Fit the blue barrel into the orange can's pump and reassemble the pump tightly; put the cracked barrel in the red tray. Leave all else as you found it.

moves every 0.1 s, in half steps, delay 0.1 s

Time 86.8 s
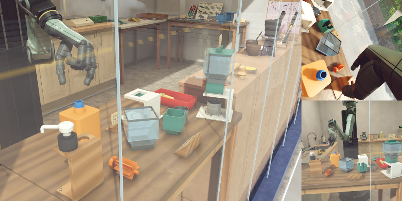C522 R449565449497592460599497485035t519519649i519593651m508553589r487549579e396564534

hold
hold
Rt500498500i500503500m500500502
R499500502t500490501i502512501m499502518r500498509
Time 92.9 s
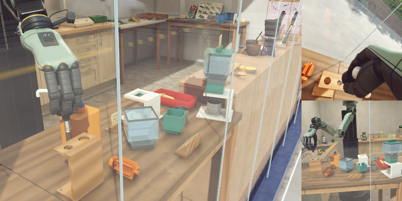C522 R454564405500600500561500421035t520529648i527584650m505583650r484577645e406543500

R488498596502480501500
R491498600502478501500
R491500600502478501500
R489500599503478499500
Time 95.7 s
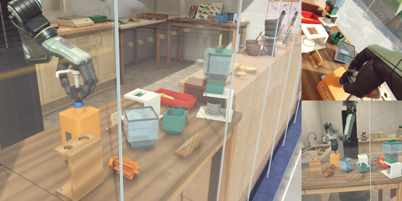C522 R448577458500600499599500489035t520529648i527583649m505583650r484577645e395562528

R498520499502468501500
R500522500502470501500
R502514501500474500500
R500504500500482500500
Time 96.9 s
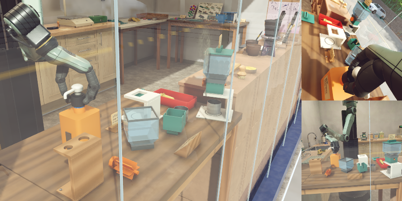C522 R447582458500600500597500525035t520529649i527583650m505583650r484577645e397559521

hold
R500506500
R502512501
R502514501
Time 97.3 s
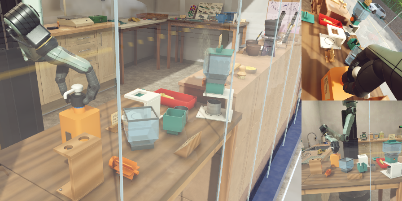C522 R447583458500600500597500525035t520529649i527583650m505583650r484577645e397559521

R500512500
R500508500
hold
Rt501516496i500491498m501493498
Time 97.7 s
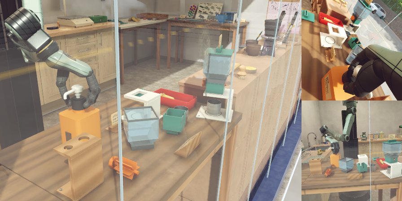C522 R448585458500600500597500525035t520529649i527583650m505583650r484577645e397559522

Rt501514497i500492498
R500502500500504500500
R500500500500526500500
R502500501500552500500t500515497
R502500501500572500500t501517496i499491498
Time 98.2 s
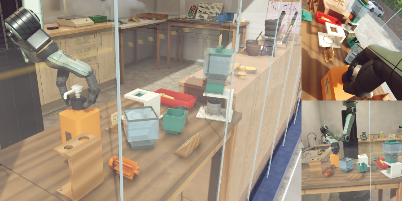C522 R448585458500600500598500517035t520529649i528583650m505583650r484577645e396560524

R502500501500582500500t501519496i499490498m501492498
R502500501500582500500t502520495i499489497
R500500500498580499500
R500500500498578499500
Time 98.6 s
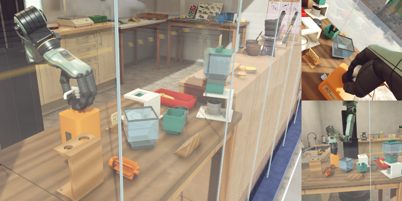C522 R448585458500600501592501460035t519529649i527583650m505583650r484577645e393565538

R500500500499574502500
R501500498499572502500
R501500498500572500500
R500500500500572500500
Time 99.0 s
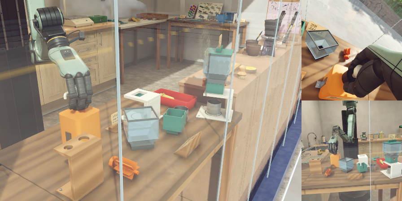C522 R448585458500600500556500417035t520529649i527583650m505583650r484577645e393568548

R500500500499572502500
R501500498499570502500
R501500498500574500500
R498500499500578500500
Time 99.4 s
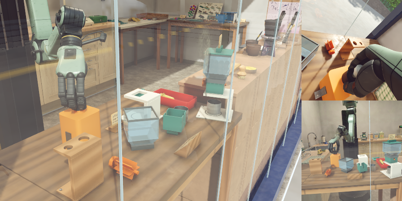C522 R448585458500600500504500400035t520529649i527583649m505583650r484577645e397568549

R498500499500580500500
R499500497502574501500
R498500499501560503500
R498500499499534502500
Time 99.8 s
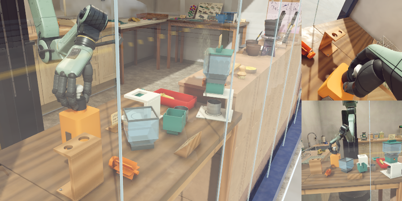C522 R448585458500600500448500414035t520529649i527583649m506583650r484577645e406564542

hold
Rt500517496i499491498m500493498
Rt500519496i499490498m500492498
Rt500514497i500492498m500494498
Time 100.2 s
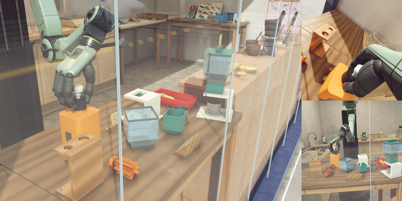C522 R448585458500600500436499423035t520529649i527583649m505583650r484577645e410563540

Rt500504499i500498499m500498499
Rt501500500i500501500m501500500
Rt500499500m501501500r500501500
R500500500500492500500i500501500m500501500r500502500
R500502500500470500500t499500500i500501500m500502500
R500502500501444498500t500498500i500504500m500504500r500504500
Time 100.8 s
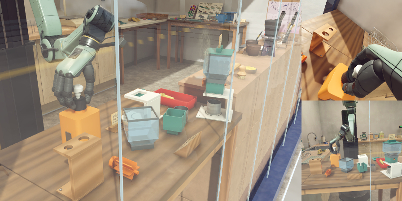C522 R448585457499600500438500422039t521526649i527585650m506584650r484578645e409563540

R499502502501428498500t499493499i500507500m500508500r500509500
R498500503500420500500t499493499m500506500r500512500
R499498502498420499500t499496500i500503501
R502498501498424499500
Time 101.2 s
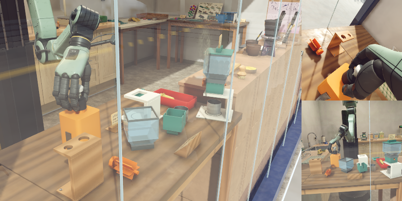C522 R448586458499600501483501402051t520521648i527591650m505591650r484587645e400567547

R502500501498428499500t500501500i500499500
R499500502499428497500
R499500502501428498500t500501500
R499500502501428498500
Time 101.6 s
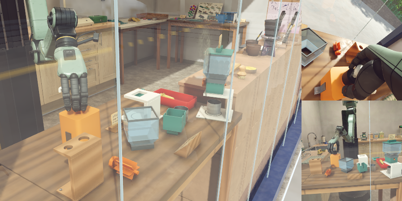C522 R448586458499600500538500407052t520520649i527591650m505592650r484592645e394568550

R500500500501428498500
R500500500500426500500
R500498500500424500500
R498498499501422498500
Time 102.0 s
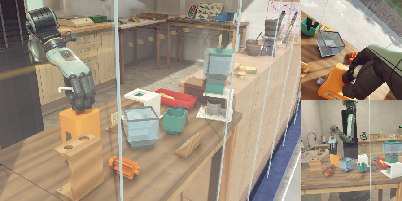C522 R448586458499600500581501441051t520521649i527591650m505592650r484592645e393567543

R498500499501418498500
R498500499503418499500
R498498499502426501500
R498498499500440500500
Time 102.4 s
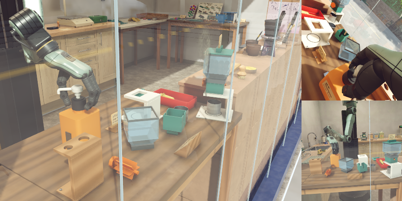C522 R448586458500600499600500491051t520521649i527591650m505592650r484592645e395562529

R500500500502468501500
R501500503502492501500
R501498503
hold
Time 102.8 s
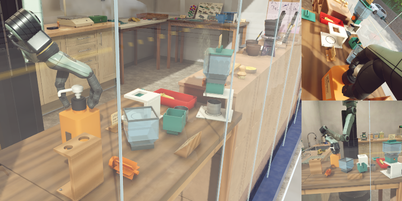C522 R448586458500600500596500526051t520521649i527591650m505592650r484592645e397559522

Rt500502500i500498500m500497500r500498500
Rt500505500i500496500m500495500r500495500
Ri500496500m500495500
R500500500500502500500t500505500i500496500m500495500r500495500
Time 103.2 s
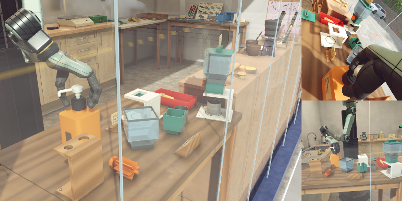C522 R448586458500600500597500526047t520523649i527589650m506589650r484590645e397559522

Rt500504500i500496500m500495500r500495500
Rt500504500i500496500m500495500r500495500
Rt500499500i500496500m500499500r500495500
R500500500500502500500t500505499i500498500m500498499
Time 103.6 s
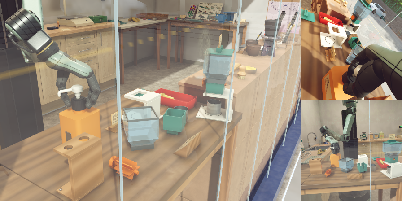C522 R448586458500600500597500525038t520527649i527585650m505584650r484583645e397559522

R500500500500510500500t501513497i500494498m500497498
R500500500500532500500t501518496i500492498m500495498
R500500500500556500500t501514497i499494499m500496499
R502500501500574500500t501514497i499492499m500495499r500498500
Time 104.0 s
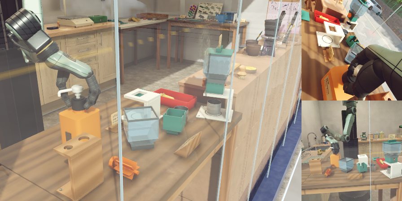C522 R448586458500600500599500514036t520528648i528584650m505583649r484580645e396560525

R502500501498582499500t501516497i499491498m500494499
R502500501498582499500t501518496i500489498
R503500499500578500500t502520495i500489497m500493498
R501500498499576502500
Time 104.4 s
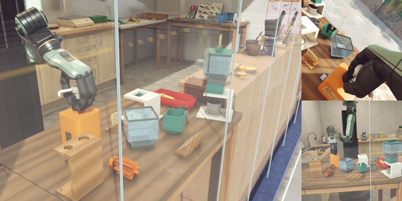C522 R448586458500600500590500456035t520529648i527584650m505583650r484578645e393566540

R501500498497574501500
R501500498497572501500
R501500498500570500500
R501500498500572500500
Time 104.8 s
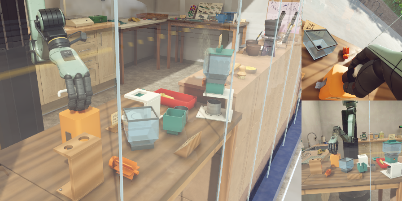C522 R448586458500600500552500415035t520529648i528584650m505583650r484578645e393568549

R501500498500574500500
R499500497500574500500
R499500497499576502500
R499500497501580503500
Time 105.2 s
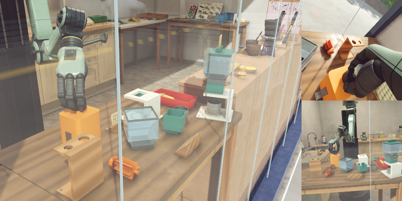C522 R448586458501600500500500400035t520529648i528584650m505583650r484578645e397567549

R498500499502578501500
R498500499500570500500
R498498499500554500500
R498498499500526500500
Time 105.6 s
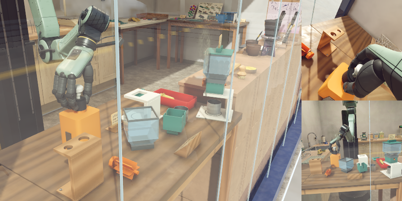C522 R448586458500600500450500413035t520529648i528584650m505583650r484578645e407564542

Rt500517496i499490498m501494498
R498498499502500501500t500514497i499492498m501495498
Rt500516496i499491498
Rt500518495i499489497m500494498
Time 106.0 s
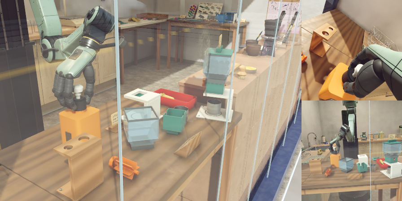C522 R448586458500600500436500424035t520529648i528584650m505583650r484578645e409563540

Rt500510498i499494499m500497499
Rt500501500i500499500m500499500
R497500501500498500500t500499500i500501500m500501500r500501500
hold
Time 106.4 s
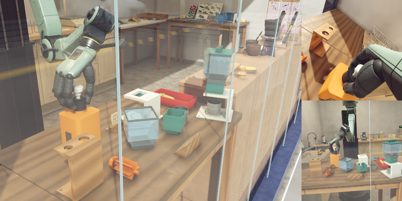C522 R448586457500600500436500423037t520527649i527584650m505583650r484578645e409563540

R499500502500486500500i500501500m500502500r500502500
R502500501500462500500t500500499i500502500r500502500
R499500502500440500500t500496500i500505500m500505500r500505500
R498500503500428500500t499493500i500506500m500507500r500510500
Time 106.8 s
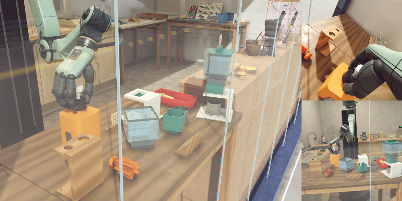C522 R448586457500600501452500412040t521526648i528586650m505585650r484580645e407564542

R499500502498422499500t499493500i500504500m500505500r500511500
R500500500498422499500t499497500
R501500503501426498500
R501500503501428498500t500501500
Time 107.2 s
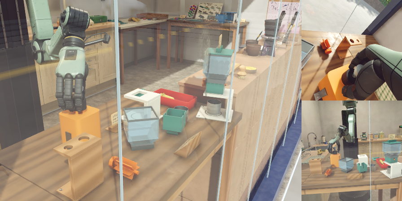C522 R448586458499600500508500400052t520520648i528591650m505591650r484592645e397567549

R500498500498430499500
R499500502498430499500
R499500502501428498500
R500500500501428498500
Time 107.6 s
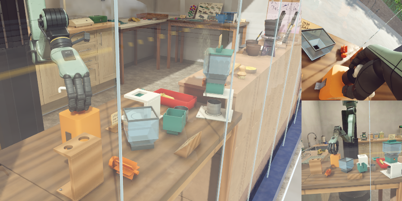C522 R448586458499600500558500419051t520521648i528591650m505591650r484592645e393568549

R498500499501426498500
R498500499501424498500
R500500500502420501500
R499500502502416501500
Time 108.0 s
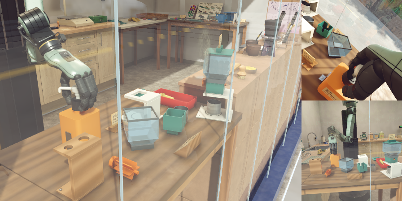C522 R448586458500600499590500456051t520521648i528591650m505591650r484592645e393566540

R498500499502420501500
R498500499503428499500
R500498500503446499500
R500498500502474501500
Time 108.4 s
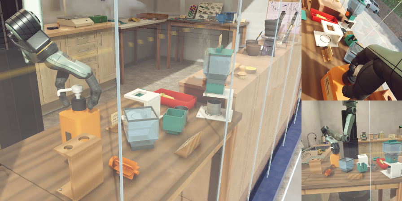C522 R448586458500600500598500520051t520521648i528591650m505591650r484592645e396561526

hold
hold
hold
hold
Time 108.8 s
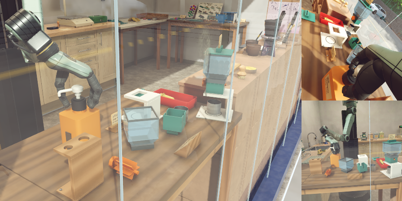C522 R448586458500600500597500526051t520521648i528591650m505591650r484592645e397559522

Rt500503500i500497500m500497500r500497500
Rt500505500i500495500m500495500r500495500
Rm500495500
R499500502500502500500t500504500i500495500m500495500r500495500
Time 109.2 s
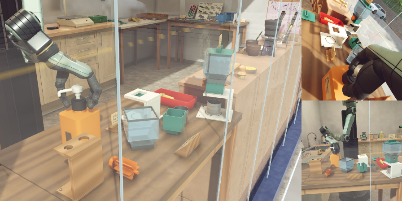C522 R448586458500600500597500526044t520524648i528587650m505587650r484589645e397559522

Rt500503500i500496500m500495500r500495500
R500500500t500503500i500495500m500495500r500495500
Rt500503500i500501500m501500500r500495500
R500500500500506500500t500506499i500497499m500498499r500495500
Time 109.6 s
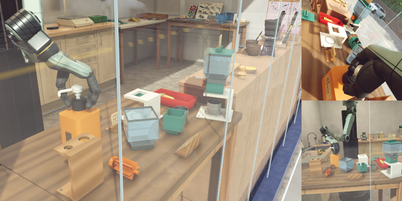C522 R448586458500600500597500525039t520526648i528584650m505583650r484583645e397559522

R500500500500528500500t501514497i499493498m500496498
R500500500500554500500t501519496i499488498m500493498
R502500501498572499500i499489498
R502500501498580499500t501518496i500487497m500493498r500499500
